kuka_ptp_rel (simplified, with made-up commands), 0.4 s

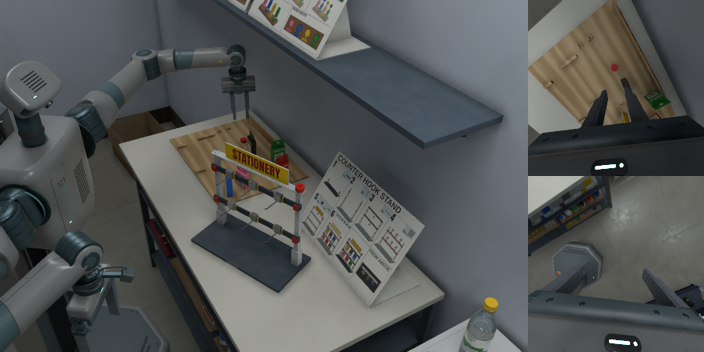R joints 102 83 -78 137 -71 105 -123, 353 -407 1014, 0 0 -100, 0 -100 0, 128. L joints 106 85 -102 79 -90 92 -86, 482 735 929, 4 1 -100, 98 17 4, 40. Torso joints 636. Base. Camera 800 -1083 1999, -10 80 -60, 99 12 0

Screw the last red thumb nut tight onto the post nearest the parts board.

L: PTP_REL {A1 -9.80, A2 -2.87, A3 -2.69, A4 -9.69, A5 4.90, A6 -10.42, A7 -5.83}
